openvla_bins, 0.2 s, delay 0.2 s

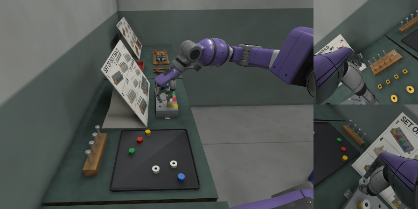R 34 -22 810, -1 84 54, -96 14 -23, 8, tips 15 32 124, 15 65 125, 7 44 63, -10 42 57. L 102 190 227, 1 84 54, 100 -1 0, 96, tips 15 12 123, 21 -106 124, 4 -106 125, -13 -107 122. Base. Camera 516, -1 -84 -54

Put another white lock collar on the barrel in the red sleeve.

135 114 157 127 145 140 0 128 128 128 128 128 128 128 128 128 128 128 128 128 128 128 128 128 128 255 128 128 128 128 128 128 128 128 128 128 128 128 128 128 128
